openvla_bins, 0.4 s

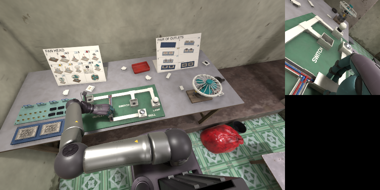R -236 122 797, 20 50 84, 96 -27 -7, 22, tips 14 27 125, 24 64 126, 6 64 125, -11 43 56, -22 42 51. Base. Camera 1608, 0 -55 -83

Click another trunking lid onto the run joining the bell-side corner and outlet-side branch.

129 131 135 130 128 128 16 129 133 126 127 124 126 128 125 126 128 128 128 128 128 128 128 128 128
